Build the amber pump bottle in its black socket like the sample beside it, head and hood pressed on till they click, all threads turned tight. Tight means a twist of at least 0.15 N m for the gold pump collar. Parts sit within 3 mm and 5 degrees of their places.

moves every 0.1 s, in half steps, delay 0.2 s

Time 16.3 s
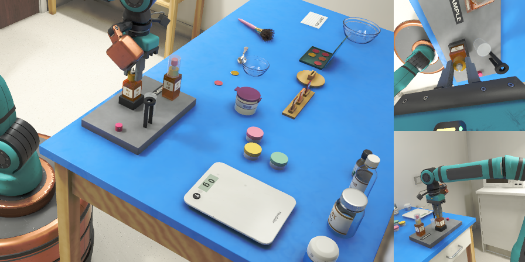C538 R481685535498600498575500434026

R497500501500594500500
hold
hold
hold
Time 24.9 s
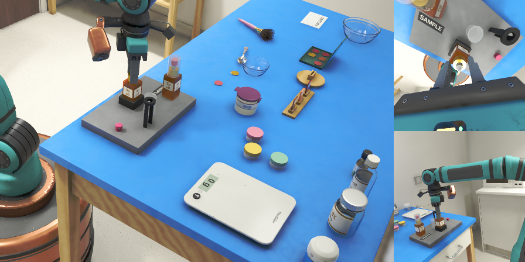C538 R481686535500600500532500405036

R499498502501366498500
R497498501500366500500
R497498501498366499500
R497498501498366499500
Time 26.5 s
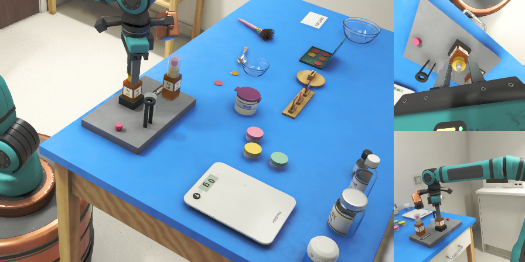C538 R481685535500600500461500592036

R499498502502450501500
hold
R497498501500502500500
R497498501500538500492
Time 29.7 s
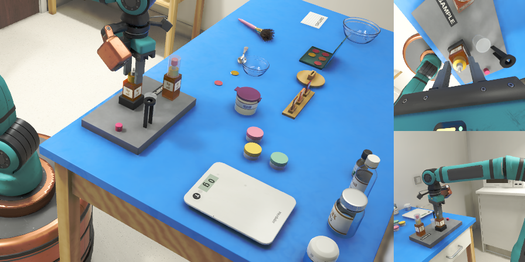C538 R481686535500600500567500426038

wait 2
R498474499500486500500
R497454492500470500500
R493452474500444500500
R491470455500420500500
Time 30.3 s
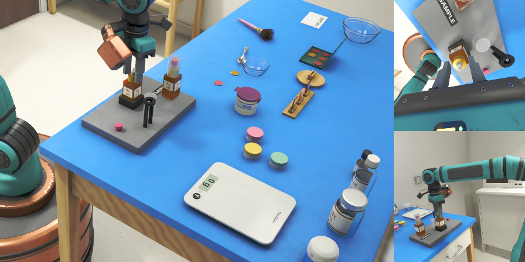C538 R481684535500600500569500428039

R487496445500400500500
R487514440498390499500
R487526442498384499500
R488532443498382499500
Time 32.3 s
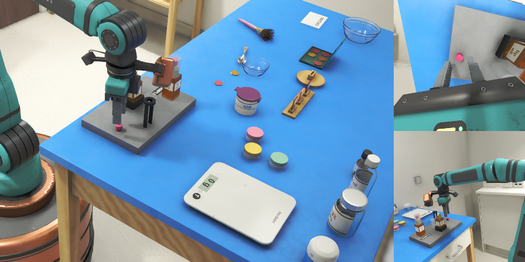C538 R476696505500600500504500600036

R500492500500378500500
R497494501500378500500
R497494501499378502500
R497498501499378502500
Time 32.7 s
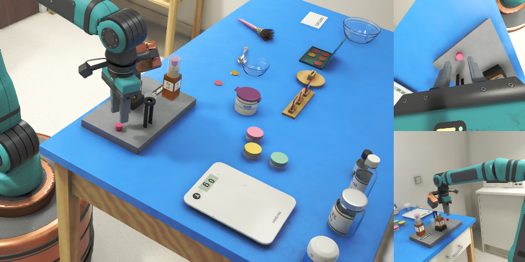C538 R477695505500600500436500577036

R499500502500380500500
R499506502500390500500
R499510502500406500500
R499508502499438502500
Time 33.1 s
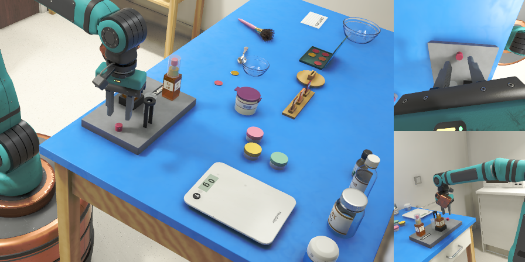C538 R477695505500600500401500515036

hold
hold
hold
hold
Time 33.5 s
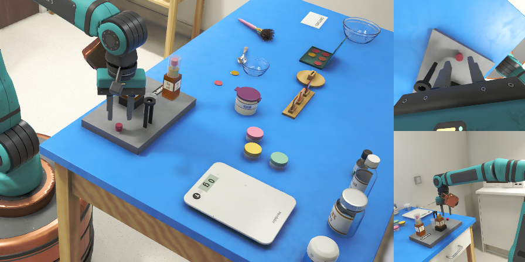C538 R477697505500600500402500480036

R497518501
R497536501
R497544501
R498536499
R497522501
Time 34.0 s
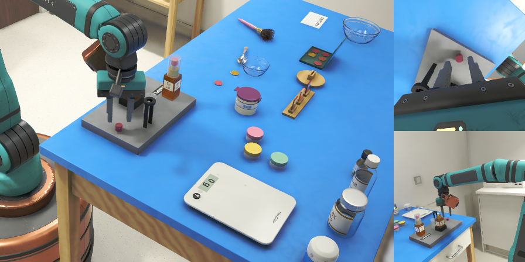C538 R477699505500600500402500480036

hold
hold
R499498502501500498464
hold
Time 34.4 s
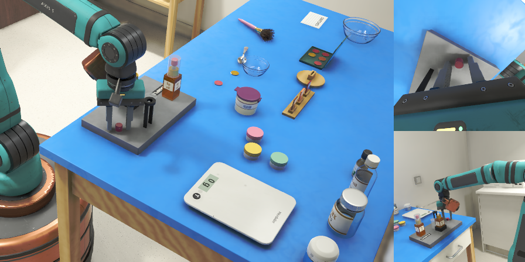C538 R476704505500600500402500480036

hold
hold
hold
hold
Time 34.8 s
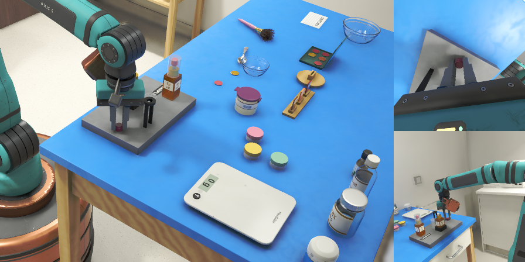C538 R477704505500600500402500480017

R498472504
R501444512500502500500
R503418530500516500500
R507412548500534500500
R508422555500568500500
R509438554500596500500
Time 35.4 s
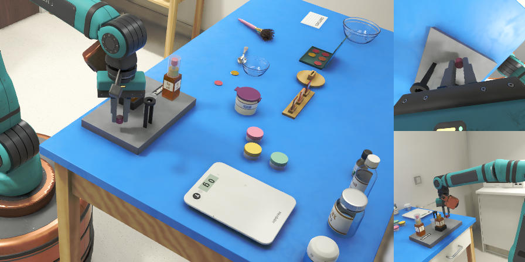C538 R477697507500600500401500483017

R507452548500614500500
R505460543501620498500
R505462540501622498500
R505464538501624498500
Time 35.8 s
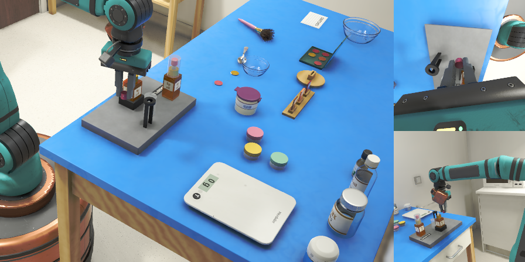C538 R478686515500600500403500523017

R505464538501624498500
R505464538501624498500
R505462540501622498500
R505462543500622500500
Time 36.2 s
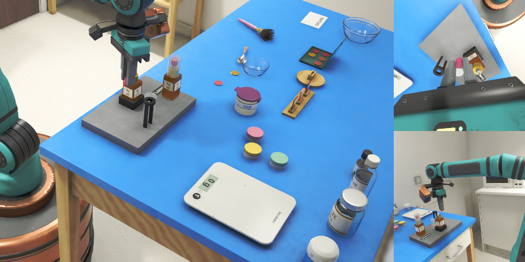C538 R480679523500600500451500587017

R506466546500618500500
R507474548500610500500
R506482541500584500500
R503490526500550500500
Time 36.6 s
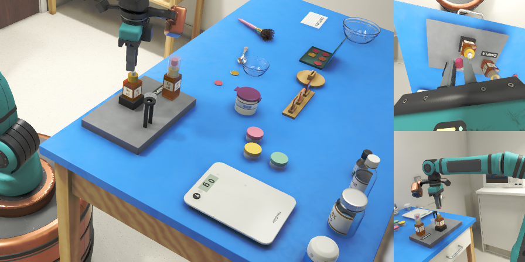C538 R481673530500600500522500598017

hold
hold
R497498501501500498500
hold
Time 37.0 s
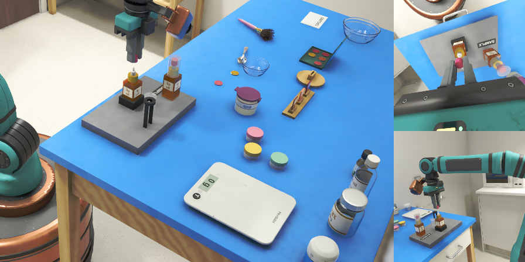C538 R482671535500600500556500583017

hold
R497514501
R499528502
R499534502
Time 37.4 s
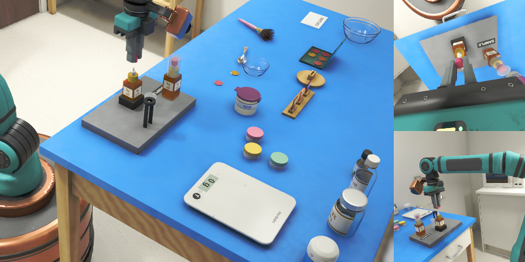C538 R482671535500600500557500582017

R497528501
R497522501
R497520501
R497524501
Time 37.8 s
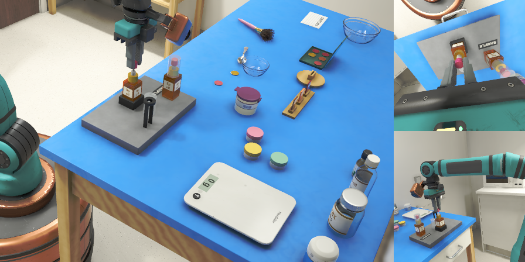C538 R482676535500600500556500583017

R497526501
R497520501
hold
hold
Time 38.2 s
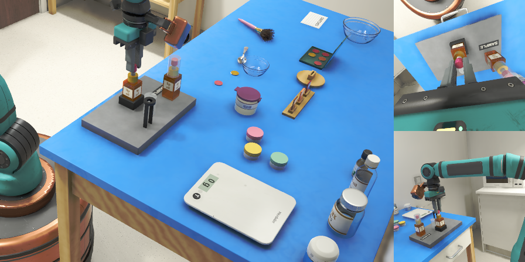C538 R482678535501600500556499583017

R500510500
R500502500499502502513
R499500502
hold
R497494501500500500500
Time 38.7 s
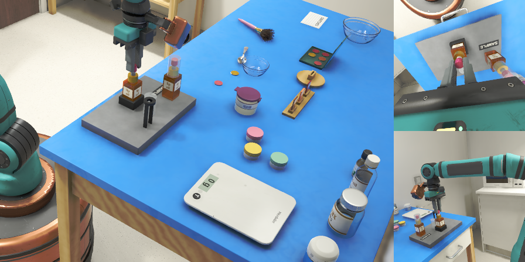C538 R482678535500600500557500582023

hold
hold
hold
R501482498
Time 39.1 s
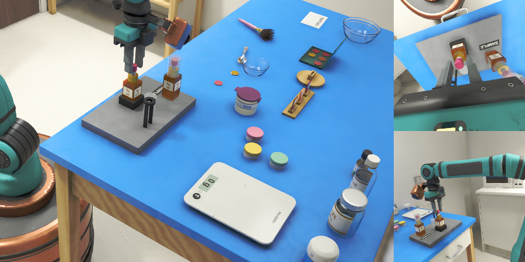C538 R482679535500600500557500582030

R507472495500500500509
R524486483500504500500
R543512472500508500512
R554538464500512500500
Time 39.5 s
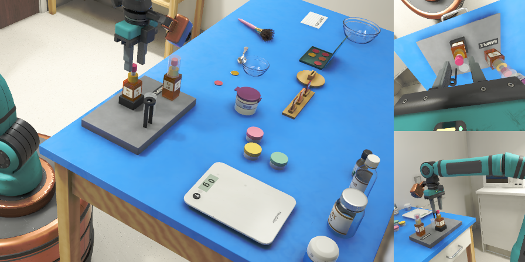C538 R483676535500600500557500582039

R553550466500512500500
R540550473500510500500
R525542481
R512526490
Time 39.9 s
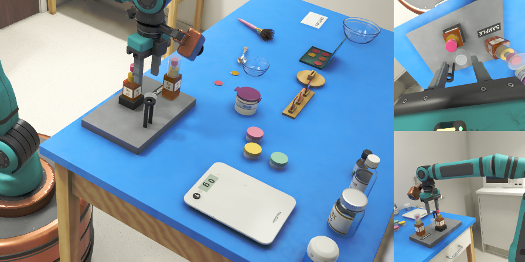C538 R491682529500600500562500578051

hold
R500502500
hold
hold
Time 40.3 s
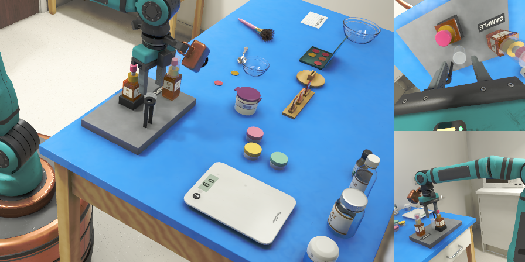C538 R494687527500600500564500577051

R497520501
R497542501
R499552502
R500544500
R499528502
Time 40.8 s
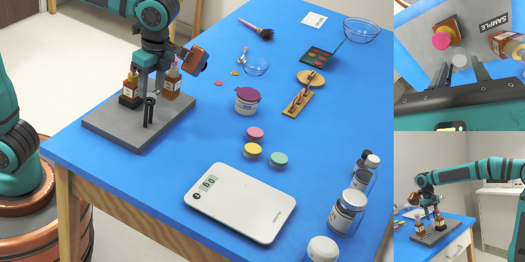C538 R494691527500600500564500577051

hold
R497502501
R497498501500500500460
R498498499500500500460
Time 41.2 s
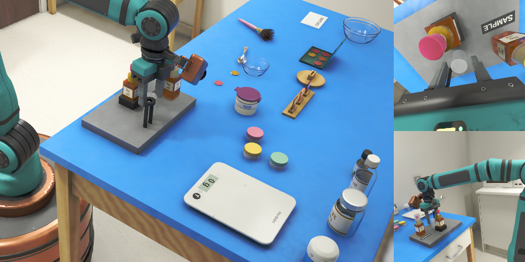C538 R494696527500600500564500577051

R497498501500500500460
hold
hold
hold
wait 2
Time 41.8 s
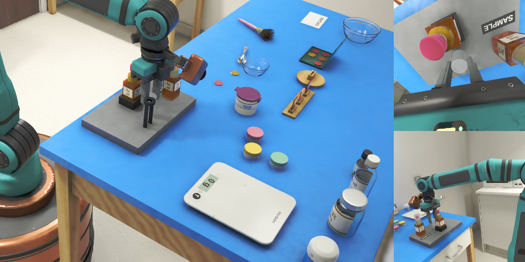C538 R494696527500600500564500577032

R498468499
R497436501
R496400503
R493380505
R487370509
R477372515
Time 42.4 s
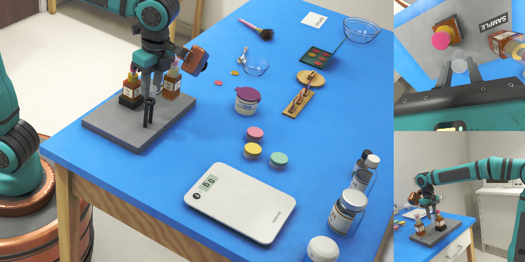C538 R494690527500600500564500577032

R460392527
R444420537
R440460539
R447490534
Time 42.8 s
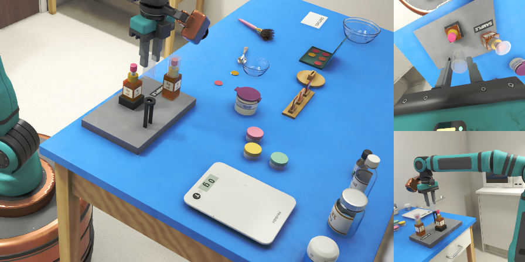C538 R491667529500600500564500577032

R467504522
R484504510
hold
hold
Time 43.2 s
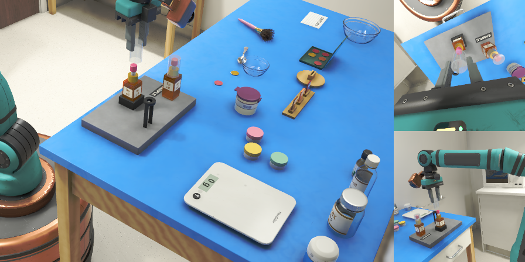C538 R482662535500600500564500577032

hold
R499522502
R499544502
R499554502
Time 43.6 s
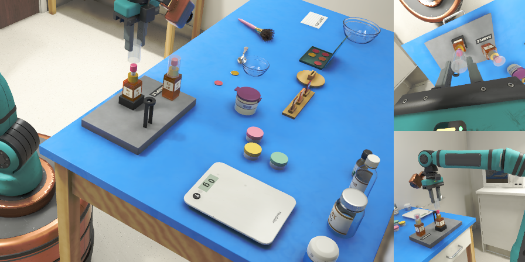C538 R481663535500600500564500577032

R497550501
R497538501
R497530501
R497524501
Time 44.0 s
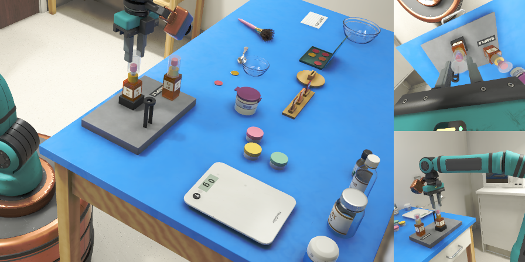C538 R482672535499600500564500577032

R497522501
R500524500
R500524500
R497526501
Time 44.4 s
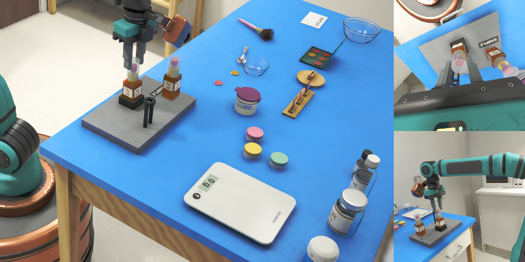C538 R481676535500600500564500577032

R497526501
R497528501
hold
hold
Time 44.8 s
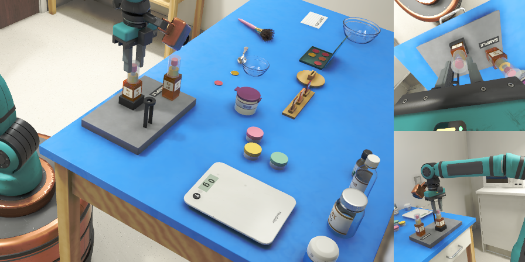C538 R481678535501600500564500577032

R499512502
R499502502500500500513
R499500502
R497500501500500500500
hold
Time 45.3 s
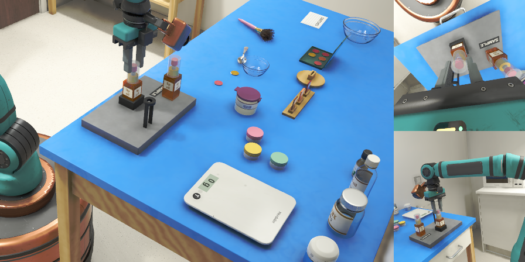C538 R482678535500600500564500577032

hold
R499496502
R499492502
R499478502
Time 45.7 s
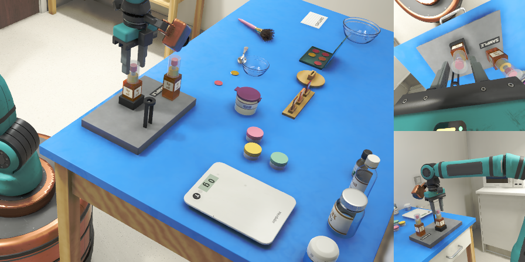C538 R481679535500600500564500577045

R497460501
R497440501
R497426501
R497424501
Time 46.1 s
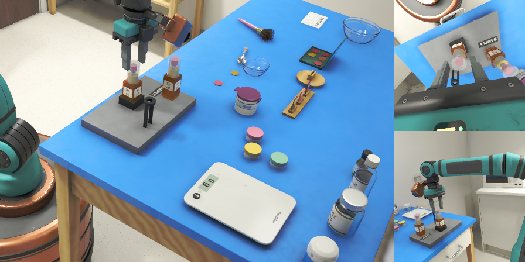C538 R481675535500600500564500577045

R498432499
R497452501
R499468502
R499484502
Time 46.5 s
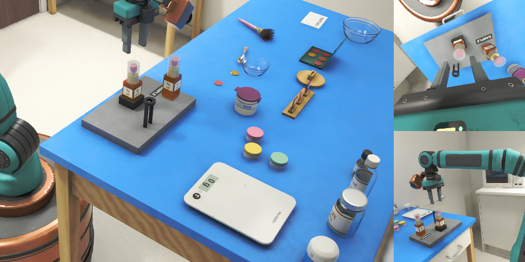C538 R481664535500600500564500577045

hold
hold
hold
hold
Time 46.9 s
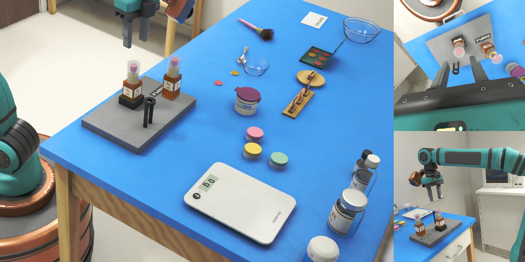C538 R482660535500600500564500577045

hold
hold
hold
hold
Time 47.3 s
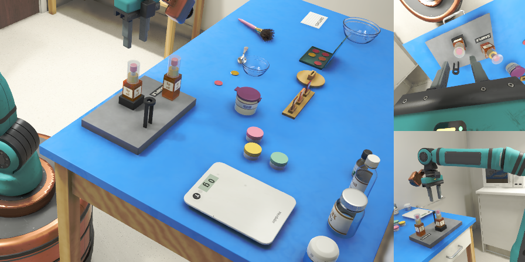C538 R482660535500600500564500577045

hold
hold
hold
hold
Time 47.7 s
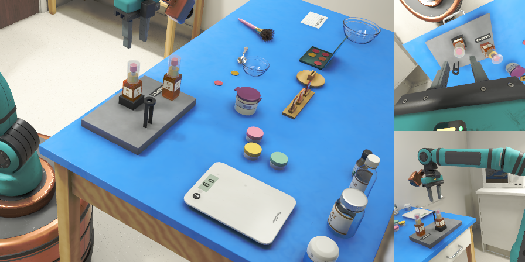C538 R482660535500600500564500577045

done
